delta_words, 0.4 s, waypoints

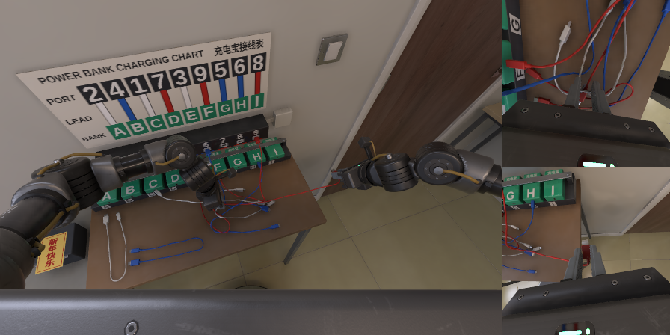R 281 615 390, -27 82 50, 88 0 47, 16. L -107 725 341, 20 98 5, 22 0 -97, 20. Base. Head 0 56. Camera 771, 0 83 56, 100 0 0

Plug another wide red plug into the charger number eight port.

R right 6 away 4 tipaway 0 close 16 L down 1 away 1 close 1 B500500500
